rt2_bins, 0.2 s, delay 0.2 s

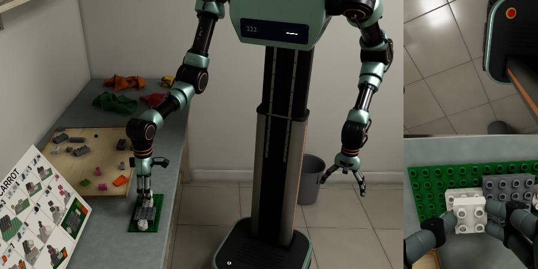R 516 -270 877, 2 0 -100, 90 43 2, 25, tips 0 -22 145, 12 21 146, -12 21 147. L 65 304 786, 0 -1 -100, 0 -100 1, 126, tips 0 75 145, 12 -74 147, -12 -74 147. Base. Camera 1363 389 1681, -77 -41 -49, -46 89 -2

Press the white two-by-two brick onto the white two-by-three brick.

0 128 127 127 128 128 128 233 128 128 128 128 128 128 128 128 128 128 127 128 128 128 128 0 128 128 128 128 128 128 128 128 128 128 127 128
